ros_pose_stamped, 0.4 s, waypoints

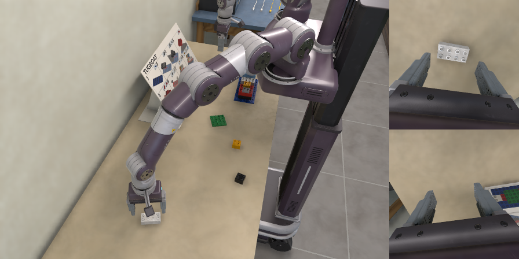R 351 -366 133, -1 1 -100, 0 100 1, 72. L 385 575 58, 0 -1 -100, 94 35 0, 86. Base. Camera 115 1048 954, 18 -68 -71, -96 -27 2
right_pose: {position: {x: 0.3513, y: -0.3657, z: 0.1329}, orientation: {x: 0.002, y: -1.000, z: -0.003, w: 0.003}}
right_gripper: {position: 0.0725}
left_pose: {position: {x: 0.3854, y: 0.5745, z: 0.0578}, orientation: {x: 0.570, y: 0.822, z: -0.003, w: 0.001}}
left_gripper: {position: 0.0857}
base: {forward: 0.0000, left: 0.0000, turn_left: 0.000}

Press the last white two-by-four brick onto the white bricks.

right_pose: {position: {x: 0.3518, y: -0.3656, z: 0.1328}, orientation: {x: 0.002, y: -1.000, z: -0.003, w: 0.003}}
left_pose: {position: {x: 0.3780, y: 0.5807, z: 0.0221}, orientation: {x: 0.568, y: 0.823, z: -0.003, w: 0.001}}
base: {forward: 0.0001, left: 0.0001, turn_left: 0.000}
